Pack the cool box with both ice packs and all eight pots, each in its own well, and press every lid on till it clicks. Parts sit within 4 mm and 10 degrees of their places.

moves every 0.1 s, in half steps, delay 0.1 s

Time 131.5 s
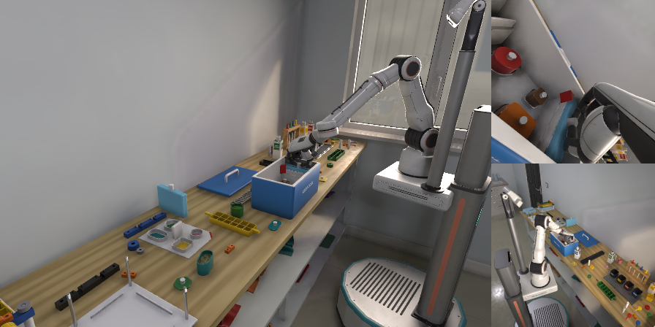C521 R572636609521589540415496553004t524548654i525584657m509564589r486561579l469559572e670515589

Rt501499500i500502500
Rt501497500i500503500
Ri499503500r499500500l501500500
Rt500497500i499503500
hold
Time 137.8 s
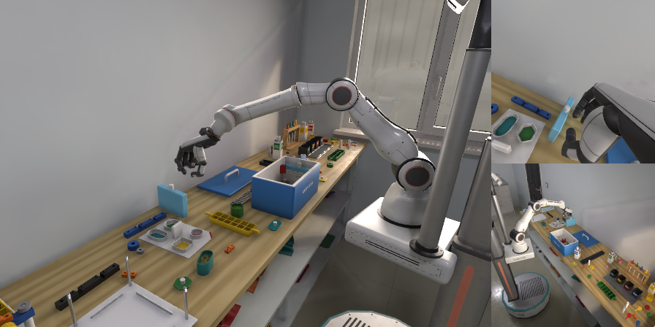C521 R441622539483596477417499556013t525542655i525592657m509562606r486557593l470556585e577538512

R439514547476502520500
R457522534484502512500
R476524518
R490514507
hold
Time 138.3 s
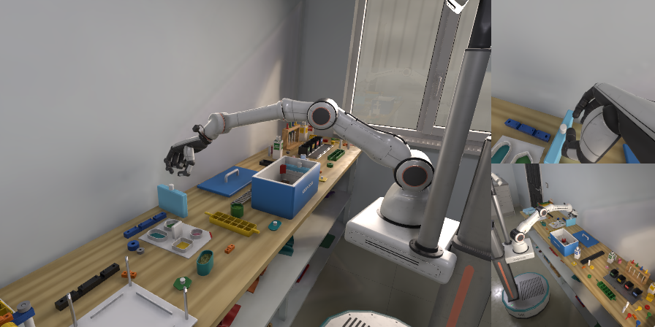C521 R428628548474589463418500557013t525542655i525592657m509562606r486557593l470556585e570553519

hold
hold
R493512488499502502500
R486526477
R485538473499502502500
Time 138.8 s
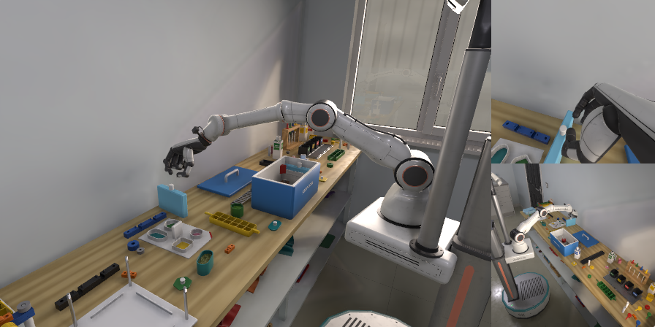C521 R427629547473589464418498557013t525542655i525592657m509562606r486557593l470556585e570553519

R487536480501504502500
R495534488
R499526496
R504518501
R504512501
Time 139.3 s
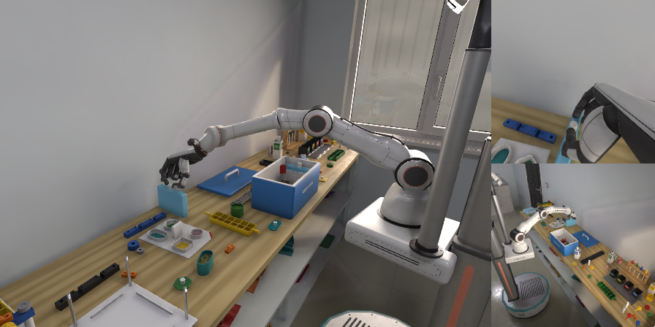C521 R424639543472589464419498559013t525542655i525592657m509562606r486557593l470556585e567558517

hold
hold
hold
Rt499505500i500494500
hold
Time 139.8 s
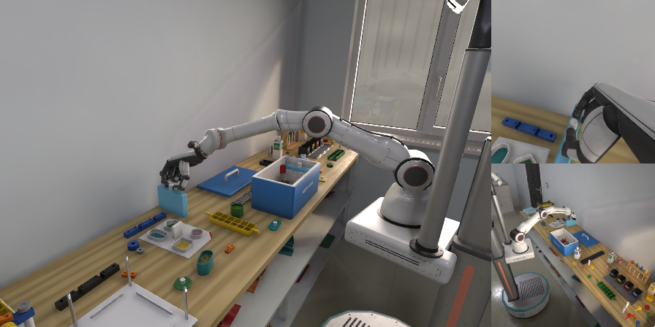C521 R424640543471589464419498559012t525543655i525590657m509562606r486557593l470556585e567558517

Rt500504500i501494500
Rt501498499i501494499
Rt500497499i500494499
Rt500502498i500497498
Rt501510496i502492495m500500496r500500497l501500497
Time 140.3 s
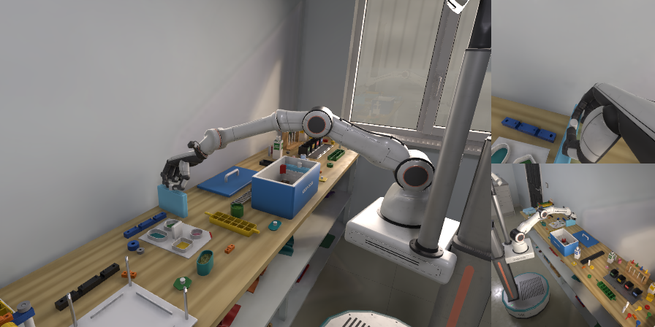C521 R424640543471589464419498559007t524544654i525583657m509562606r486557593l470556585e567559517

Rt502517493i503487492m500499495r500500496l501500496
R502494501t502518493i503485492r500500496
R502488501t502518493i503483492m500500495r500500496l501501496
R504480501i503483491m500500495r500500496
R504470501m500500496r500501496l501501497
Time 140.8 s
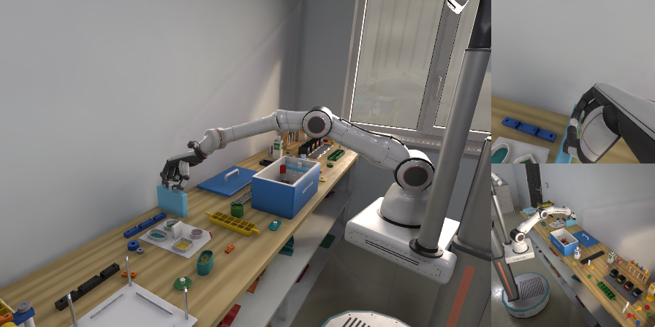C521 R424640543472589464419498559003t524547654i527582657m509562599r486557588l470557579e567559517

R504472501i501483490m500500496r499501496l500501497
R504482501m500500496r499501496l500501497
Rm500500496r499501496l500501497
Rt503518491m500501496r500501497l500501497
hold
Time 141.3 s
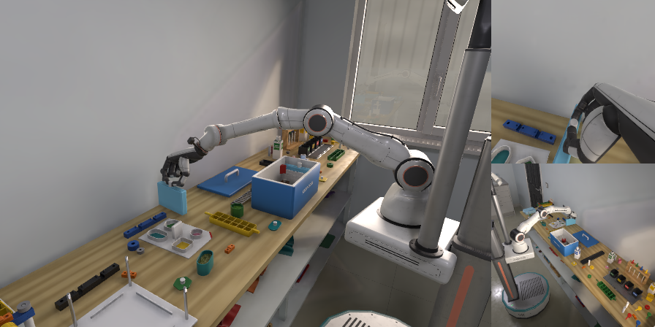C521 R424636543471589464419498559004t524547655i525582657m509562592r486558582l469558574e567557517

R504480499m500502498r500502498l500501498
R504452499
R506416500
R512388501500498500500
R529376502
